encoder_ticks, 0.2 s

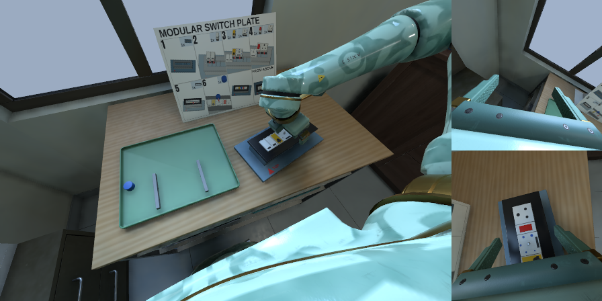R joints 132 53 -130 135 -145 118 120, 425 -334 823, 11 -52 -85, -98 -19 -1, 108. L joints 98 107 -24 136 -119 106 18, 386 427 1150, 81 18 -56, 27 -96 9, 110. Torso joints 172. Base. Head -23 57. Camera 210 -27 1189, 50 -21 -84, -39 -92 0
3549,2649,571,3589,397,3386,3409,108,3165,3266,1780,3594,699,3256,2256,110,172,0,0,2048,1788,2701

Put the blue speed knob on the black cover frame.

3556,2616,648,3596,475,3394,3394,108,3165,3266,1779,3594,699,3255,2256,110,172,0,0,2048,1790,2700
